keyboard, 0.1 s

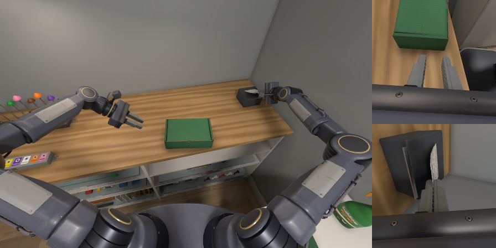R 439 546 699, -11 56 82, -12 -83 55, 0. L -207 511 428, 74 67 1, 1 0 -100, 24. Base. Head 0 50. Camera 673, 0 77 64, 100 0 0

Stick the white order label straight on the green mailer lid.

R> r13 w2 x1
